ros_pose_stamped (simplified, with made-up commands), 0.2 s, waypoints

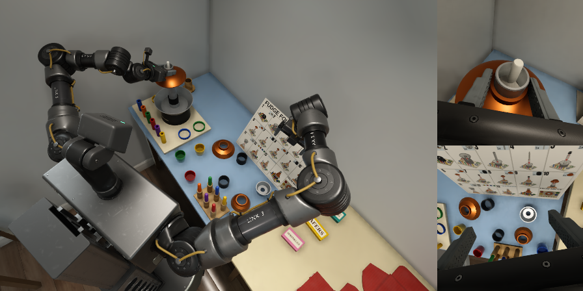R 605 -299 1089, 17 16 -97, -3 -98 -17, 110. L 624 351 1082, 88 1 -47, 1 -100 -1, 53. Base. Camera -6 -375 1867, 46 30 -83, 60 -80 4
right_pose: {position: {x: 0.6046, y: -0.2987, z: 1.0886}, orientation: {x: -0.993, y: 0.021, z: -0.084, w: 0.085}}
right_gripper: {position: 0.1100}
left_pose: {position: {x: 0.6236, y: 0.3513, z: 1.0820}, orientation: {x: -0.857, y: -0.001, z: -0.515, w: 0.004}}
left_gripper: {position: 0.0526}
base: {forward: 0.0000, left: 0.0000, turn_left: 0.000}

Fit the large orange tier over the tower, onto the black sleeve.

left_pose: {position: {x: 0.6228, y: 0.3514, z: 1.0268}, orientation: {x: -0.857, y: 0.000, z: -0.515, w: 0.003}}
left_gripper: {position: 0.0444}
